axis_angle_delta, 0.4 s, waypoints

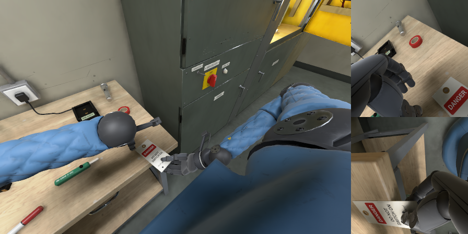R 323 -180 1, 70 71 0, 0 0 -100, 0, tips 17 39 123, 24 52 124, 6 51 124, -13 50 121. L 417 -97 110, 0 0 -100, -100 5 0, 34, tips 17 -21 123, 26 -72 125, 6 -72 125, -15 -73 121. Camera 108 -54 516, 52 -45 -72, -65 -76 0

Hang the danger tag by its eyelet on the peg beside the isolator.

right position: -0.5 -0.5 2.8; rotation: -0.03 -0.93 -0.36 5.7; thumb: 0.1 1.3 -0.4; index: 0.0 -0.4 -0.2; middle: 0.0 -0.1 -0.1; ring: 0.0 -0.3 -0.1
left position: 0.0 0.0 0.0; gripper: 3.5; thumb: 0.0 0.1 0.1; index: 0.0 0.0 0.0; middle: 0.0 0.0 0.0; ring: 0.0 0.0 0.0
